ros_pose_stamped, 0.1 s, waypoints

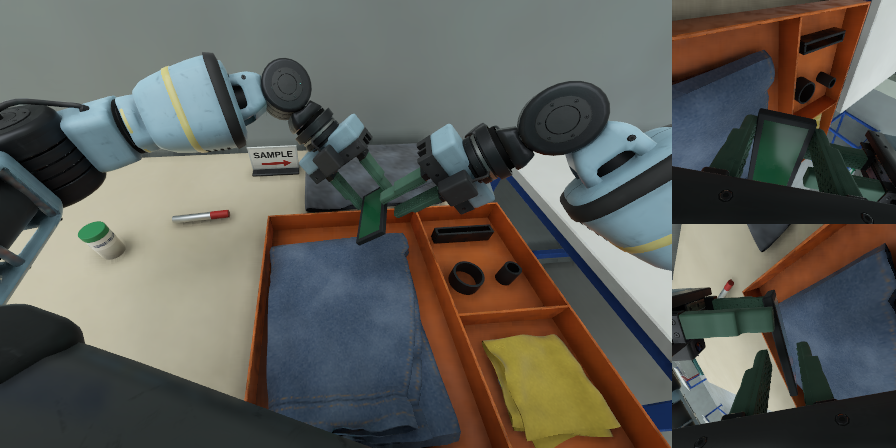R 513 16 174, -7 70 -71, 7 -70 -71, 26. L 547 59 153, -10 -71 -70, 7 -71 70, 51. Base. Head 16 48. Camera 201 22 456, 64 18 -74, 28 -96 0
right_pose: {position: {x: 0.5127, y: 0.0162, z: 0.1741}, orientation: {x: -0.923, y: -0.046, z: 0.020, w: 0.382}}
right_gripper: {position: 0.0258}
left_pose: {position: {x: 0.5466, y: 0.0587, z: 0.1528}, orientation: {x: 0.922, y: 0.014, z: -0.060, w: 0.383}}
left_gripper: {position: 0.0512}
base: {forward: 0.0000, left: 0.0000, turn_left: 0.000}
head: {pan: 0.280, tilt: 0.839}

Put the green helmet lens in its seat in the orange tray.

right_pose: {position: {x: 0.5116, y: 0.0284, z: 0.1626}, orientation: {x: -0.926, y: -0.046, z: 0.017, w: 0.375}}
left_pose: {position: {x: 0.5467, y: 0.0592, z: 0.1533}, orientation: {x: 0.922, y: 0.014, z: -0.060, w: 0.383}}
left_gripper: {position: 0.0435}
base: {forward: 0.0001, left: -0.0002, turn_left: 0.000}
head: {pan: 0.278, tilt: 0.839}
